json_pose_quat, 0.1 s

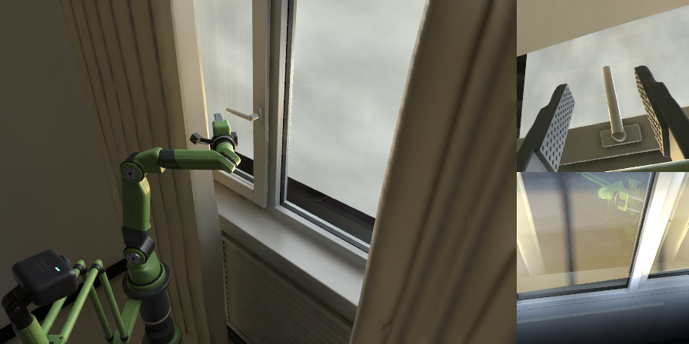R 275 173 1453, -17 98 0, 0 0 100, 59. Camera 383 -830 1892, 2 85 -52, 100 -2 0
{"arm": {"position": [0.275, 0.173, 1.453], "rotation": [0.061, 0.062, -0.705, -0.703], "gripper": 0.059}}

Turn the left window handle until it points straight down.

{"arm": {"position": [0.278, 0.181, 1.452], "gripper": 0.056}}
